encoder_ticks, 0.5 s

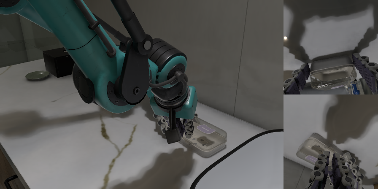R joints 0 33 148 16 59 -33, 630 -118 79, 52 23 -82, -47 88 -4, 8. L joints -4 68 129 45 88 -89, 710 -45 20, -2 -71 -71, 100 -2 0, 86. Torso joints 126. Camera 198 -495 432, 57 71 -41, 77 -64 -3
2047,2425,3734,2227,2717,1670,8,2008,2819,3510,2560,3054,1041,86,126

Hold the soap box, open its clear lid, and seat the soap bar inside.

1914,2540,3930,1891,2578,2272,0,2007,2820,3510,2559,3054,1043,76,126
